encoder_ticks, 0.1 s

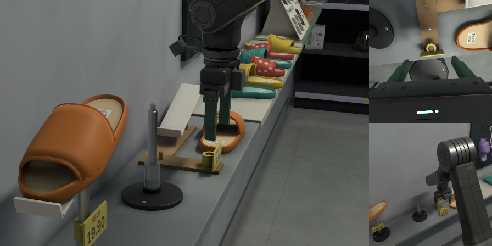R joints 48 42 83 0 55 -6, 355 -430 94, 0 0 -100, -68 -73 0, 95. Torso joints 431. Camera 900 554 464, -41 -86 -31, -90 43 2
2598,2524,2995,2050,2672,1984,95,431

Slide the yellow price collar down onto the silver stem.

2602,2528,2995,2047,2668,1962,95,431
